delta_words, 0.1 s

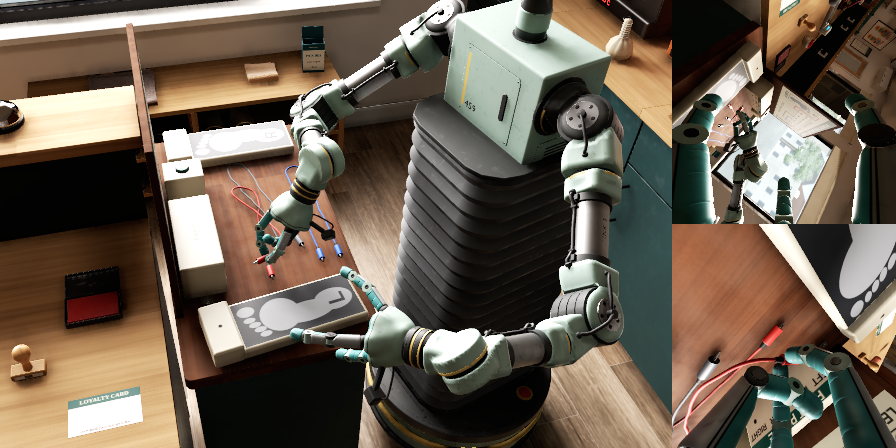R -113 1072 1045, -46 84 -30, -70 -55 -45, 17, tips 0 28 100, 12 3 143, -10 1 142. L 16 891 723, -80 28 52, -59 -42 -69, 142, tips 0 82 147, 71 -41 147, -71 -41 147. Base. Camera 1122, 2 68 73, 100 -3 0

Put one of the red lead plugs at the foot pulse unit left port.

R left 25 down 5 near 13 cw 15 close 15t500500501i485497492m515499492 L right 0 B500500500
